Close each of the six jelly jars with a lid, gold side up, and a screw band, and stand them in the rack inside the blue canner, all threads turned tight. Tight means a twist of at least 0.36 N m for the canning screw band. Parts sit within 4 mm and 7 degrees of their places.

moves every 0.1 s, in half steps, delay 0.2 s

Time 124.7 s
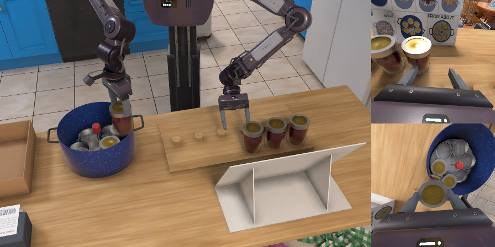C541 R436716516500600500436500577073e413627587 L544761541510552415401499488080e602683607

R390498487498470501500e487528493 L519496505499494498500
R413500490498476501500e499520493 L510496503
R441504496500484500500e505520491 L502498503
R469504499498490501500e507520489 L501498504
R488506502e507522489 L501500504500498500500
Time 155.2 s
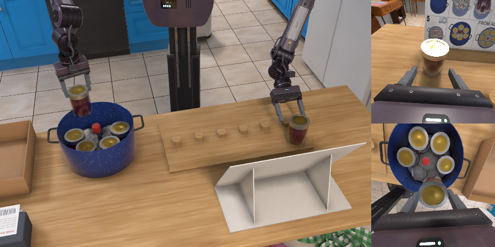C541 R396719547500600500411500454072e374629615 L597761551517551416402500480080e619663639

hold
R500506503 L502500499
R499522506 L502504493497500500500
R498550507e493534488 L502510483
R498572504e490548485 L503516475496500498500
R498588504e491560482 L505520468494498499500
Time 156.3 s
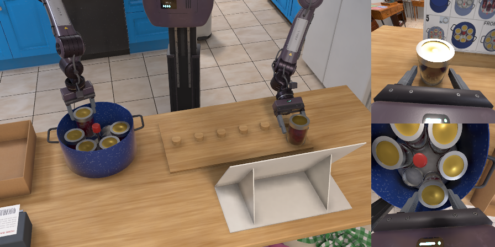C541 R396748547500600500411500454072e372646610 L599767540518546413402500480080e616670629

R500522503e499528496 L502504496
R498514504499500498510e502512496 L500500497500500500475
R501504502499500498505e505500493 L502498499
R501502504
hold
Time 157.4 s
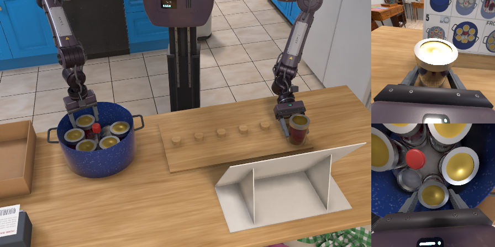C541 R396756547500600500411500454077e372652609 L600769537518545412402500480070e615672626

R500422503 L424488491500508500500
R504406502500496500500 L403490490502512499500
R516404500500490500512 L387492490503516500500
R541422493500476500500 L383494488501518502500
R567446485501460502500e539458462 L383496488501518502500
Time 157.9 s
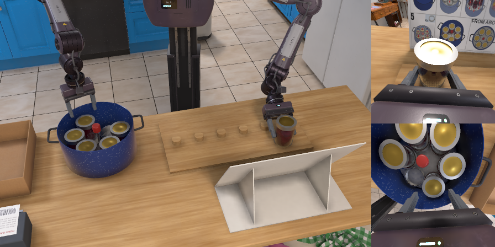C541 R397740547500600500412500453077e370646612 L584768535514546412401501485070e613675622

R591472476501446502500e558454444 L383496488503518500500
R609490473500438500500e567468437 L385496487502518499500
R613498472500434500500e573484434 L383496488500520500500
R613498475500432500500e578488438 L382496489498520501500
R613498475500432500500e585488443 L383494491498518501500
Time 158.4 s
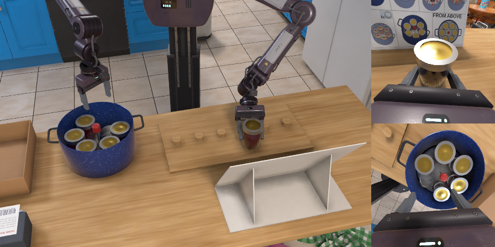C541 R417727542500600500438500422089e380636603 L552768531499549413400501502070e607681612

R613500475499434498500e590492446 L383494491498518501500
R614500473499434498500 L382494489498518501500
R613500472499434498500 L383496491498518501500
R611502473500434500500e604514461 L383496491496520501500
R607506474500436500500e606516470 L384494489496520501500
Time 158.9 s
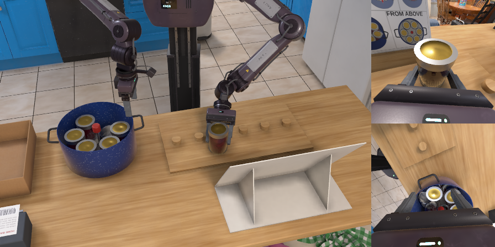C541 R448727533500600500497500400089e404633589 L520768527483548414402500519070e594689600

R598512479499442498500 L393494490496516501500
R584512480499450498500 L407496492496514501500
R561510487499462498500 L429502497496510501500
R541506493497474500500 L453504502497508502500
R522504498498484501500 L471502502
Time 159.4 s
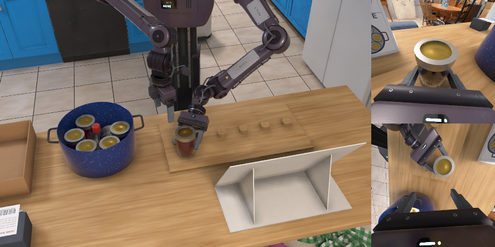C541 R477730526500600500552500415089e431635582 L490768523469546417406500535070e578695591

R510502500500492500500 L486498501
R503500500 L494498502
hold
L498498504
hold
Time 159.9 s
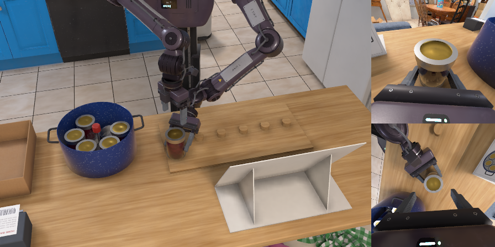C541 R483731524500600500564500423089e439637582 L483769522466544417408500538070e573697590

hold
hold
R497498505
R495498507
hold
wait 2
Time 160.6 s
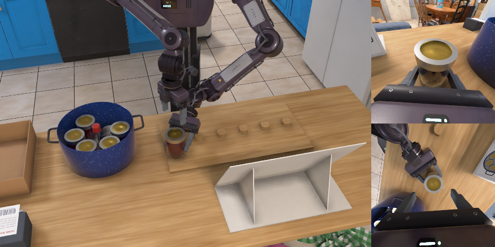C541 R483731524500600500564500423089e438637582 L483769522465544417408500538070e573697590

R497510502
R497524502
R497548502
R497566502
R500576503
R498572501
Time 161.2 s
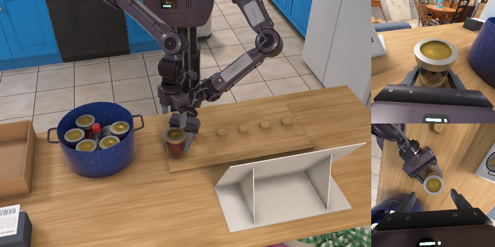C541 R483737524500600500564500423089e439640581 L483769522465544417408500538070e573697590

R497554502
R498532504499500498478
R498514504
hold
hold
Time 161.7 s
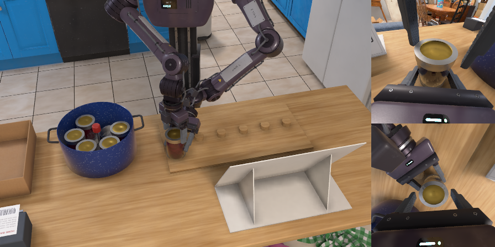C541 R483754524500600500564500423089e441651579 L483769522465544417408500538070e573697590

hold
hold
R497498505500502500500
R497498505500510500494
R498498504500522500500
R498498504500544500500
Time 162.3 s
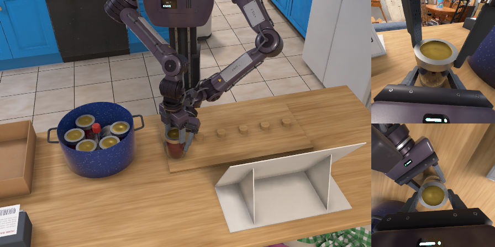C541 R483754524500600500564500423073e441651579 L483769523465544417408500539070e573697590

R498498504500566500500
R498498504500588500500
R498498504500602500500 L498498501499500498500
R498498504502608499500
R498498504502610499500
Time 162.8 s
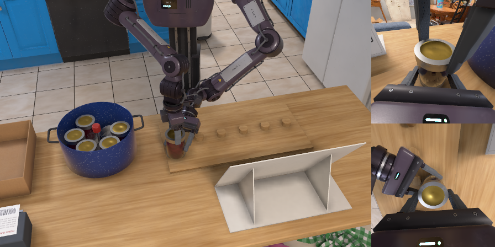C541 R483754524500600499518499402073e440655579 L483769523465544417408499539070e573697590

R498498504500610500500
R498498504500612500500
R497498505502612499500e504516505
R497498505502610499500e508504501
R498498504500610500500e511502501 L500498503
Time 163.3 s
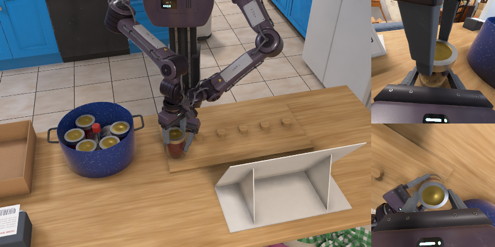C541 R483755524500600500424499435073e438662579 L483769523465544417408500539070e573697590

R498498504500612500500
R498498504500612500500e508504501
R497498505499612498500e507496499 Le495496497
R497498505500612500500e507502502
R497498505500612500500e510506500
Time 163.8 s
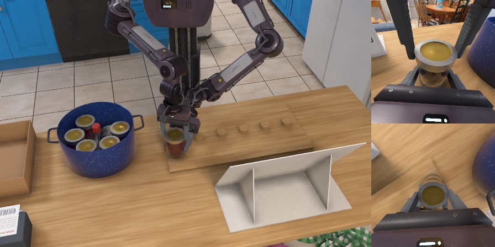C541 R483755524500600500406500534073e438663579 L483769523465544417408500539070e574698590

R497498505500610500500e508504501
R498498504500606500500e511502501
R498498504500594500500
R497498505500578500500e508504501
R495498504500556500500
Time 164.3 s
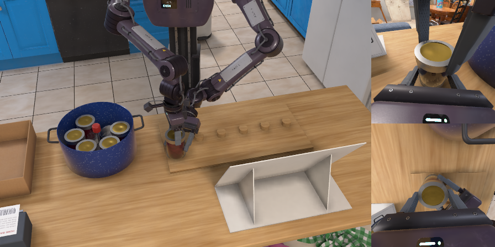C541 R483755524500600500483501598073e438663579 L483769523465544417408500539070e573697589

R495498504501534502500
R498498504501520502500
R498498504500510500494
hold
hold
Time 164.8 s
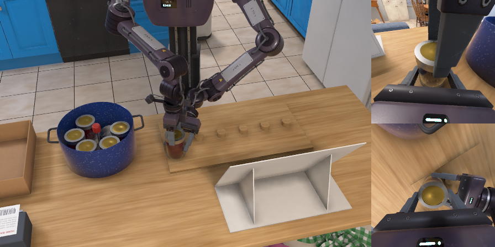C541 R483755524500600500524501597074e439663579 L482769523463544418409500541070e573696590

hold
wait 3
L500496503500500500500
hold
hold
R497498505500502500500
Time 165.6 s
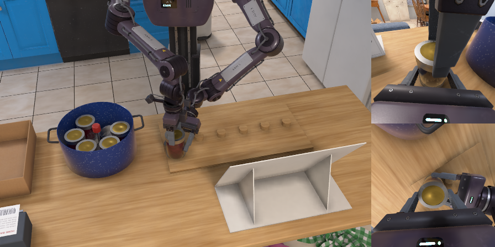C541 R483755524500600500526500596073e438663579 L483769523463544418409500541070e573696590

R497498505500502500490 L500498503500498500520
hold
hold
hold
hold
hold
